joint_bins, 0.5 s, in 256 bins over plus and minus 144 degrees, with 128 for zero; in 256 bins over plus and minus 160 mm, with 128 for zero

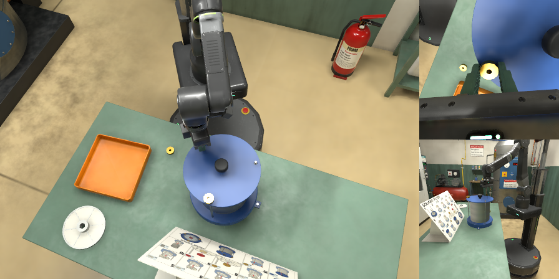R joints 5 21 98 0 61 81, 449 -102 244, 0 0 -100, 100 7 0, 29. Torso joints 466. Base. Camera 917 -110 1170, -45 4 -89, 20 98 -6

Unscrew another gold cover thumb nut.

128 128 128 128 128 72 37 128 128 128 128
